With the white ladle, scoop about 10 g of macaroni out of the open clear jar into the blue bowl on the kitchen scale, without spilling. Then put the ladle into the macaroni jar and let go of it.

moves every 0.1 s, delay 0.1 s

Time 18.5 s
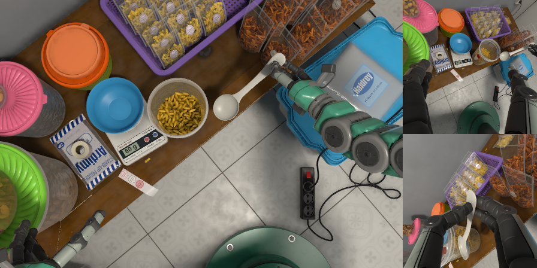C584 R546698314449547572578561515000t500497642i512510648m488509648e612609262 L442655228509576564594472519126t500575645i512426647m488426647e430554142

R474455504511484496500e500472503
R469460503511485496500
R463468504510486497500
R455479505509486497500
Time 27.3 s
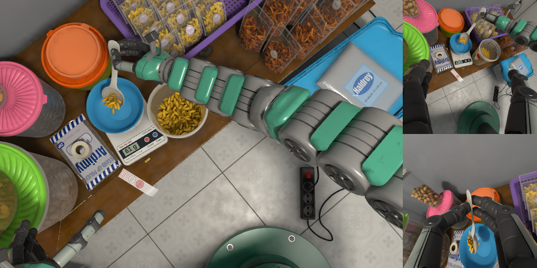C584 R452700321417537542556547568000t500495643i512508647m488510648e546629266 L442655228509576564594472519126t500575645i512426647m488426647e430554142

R496498493506500497500 L500500500
R495498492505500498500
R497500493505500497500e484491492 L500500500
R497500493505500497500e477487491
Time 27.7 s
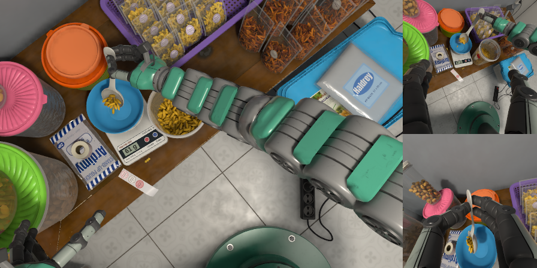C584 R451700317419537545558539572000t500495643i512508647m488510648e540625262 L442655228509576564594472519126t500575645i512426647m488426647e430554142

R493496490507500497500e473486487
R491496484509499496500e472488483 L500500500
R490497481511498495500e474491481
R488497478513496494500e478493482
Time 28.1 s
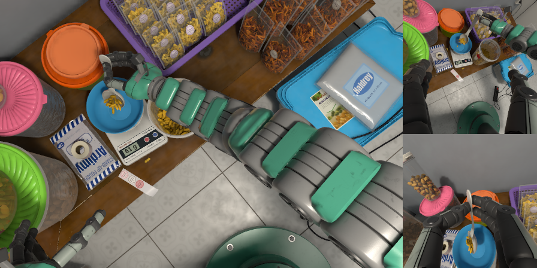C584 R448699312420535548558526577000t500495643i512508647m488510648e529620256 L442655228509576564594472519126t500575645i512426647m488426647e430554142

R487496477515494494500e484496484
R487496477515492494500e487498486
R489499476514491494500e490499488
R490502475514491494500e491501488
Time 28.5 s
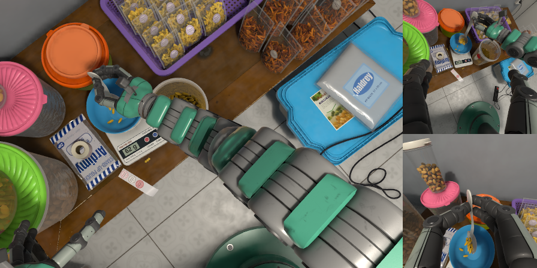C584 R442697302417532546550504587000t500495643i512508647m488509648e523619250 L442655228509576564594472519126t500575645i512426647m488426647e430554142

R490502476515491494500e492502488
R490502476515491494500e493502488
R491503476514491494500e494503487
R491505476514492493500
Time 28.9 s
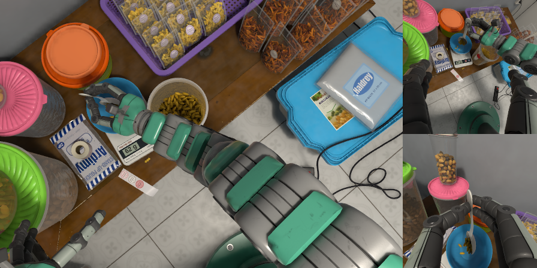C584 R438698291414531542537480591000t500495643i512508647m488509648e520620245 L442655228509576564594472519126t500575645i512426647m488426647e430554142

R491507477513493492500
R490508479512493492500e491503483 L500500500
R489509480512494492500e490505480
R490510481512495491500e489505478
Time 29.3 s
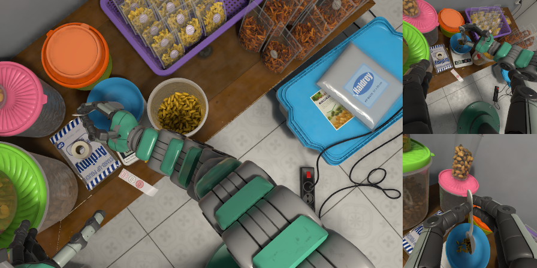C584 R434702281414534539523458588000t500495643i512508647m488509648e516622238 L442655228509576564594472519126t500575645i512426647m488426647e430554142

R490510481511496491500e489505476 L500500500
R491511481511495491500e489507474
R491513481511495491500e490509472
R492513482511496492500e489511471
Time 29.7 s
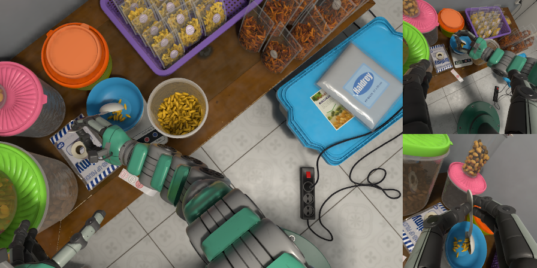C584 R430707274416539538511444582000t500495643i512508647m488509648e512624228 L442655228509576564594472519126t500575645i512426647m488426647e430554142

R493513482512496492500e489511471
R494516482512495491500e490512473
R495517484511496491500
R496513487509497493500
